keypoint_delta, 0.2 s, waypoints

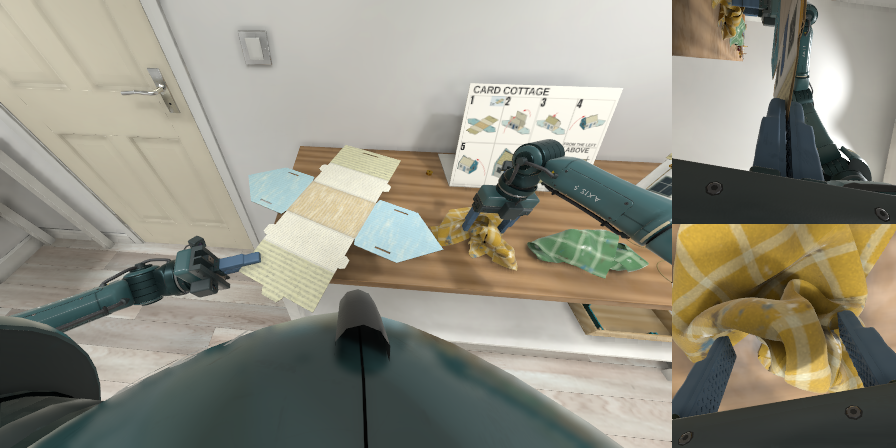R 385 472 394, -1 100 0, 100 1 -8, 80. L -157 394 246, 97 -11 20, -8 -99 -14, 1. Base. Head 4 49. Camera 524, 0 76 65, 100 0 0

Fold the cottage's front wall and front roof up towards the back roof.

R494524506542501497462499503 L500500500501504501500495499 B500500500
